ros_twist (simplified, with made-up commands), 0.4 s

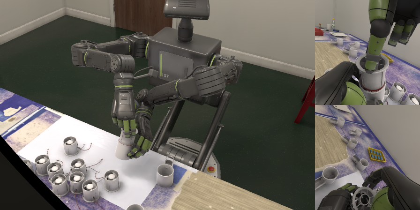R 523 43 200, -2 2 -100, 85 53 -1, 40, tips 12 14 125, 25 69 126, 6 69 125, -10 43 56, -22 42 51. L 535 32 108, 77 -25 -59, -42 -90 -16, 50, tips 25 -11 125, 23 -78 126, 4 -74 126, -13 -62 121, -28 -67 109. Camera 1228 526 941, -71 -38 -60, -49 87 2

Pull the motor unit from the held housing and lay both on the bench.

right_twist: {linear: {x: -0.007, y: 0.000, z: 0.021}, angular: {x: 0.01, y: 0.04, z: 0.00}}
right_gripper: {position: 0.025}
right_thumb: {thumb_x: 0.000, thumb_y: 0.000, thumb_z: 0.000}
right_index: {index_x: 0.000, index_y: 0.000, index_z: 0.000}
right_middle: {middle_x: 0.000, middle_y: 0.000, middle_z: 0.000}
right_ring: {ring_x: 0.000, ring_y: 0.000, ring_z: 0.000}
right_little: {little_x: 0.000, little_y: 0.000, little_z: 0.000}
left_twist: {linear: {x: -0.002, y: 0.000, z: 0.000}, angular: {x: 0.00, y: 0.00, z: 0.00}}
left_gripper: {position: 0.035}
left_thumb: {thumb_x: 0.000, thumb_y: 0.000, thumb_z: 0.000}
left_index: {index_x: 0.000, index_y: 0.000, index_z: 0.000}
left_middle: {middle_x: 0.000, middle_y: 0.000, middle_z: 0.000}
left_ring: {ring_x: 0.000, ring_y: 0.000, ring_z: 0.000}
left_little: {little_x: 0.000, little_y: 0.000, little_z: 0.000}
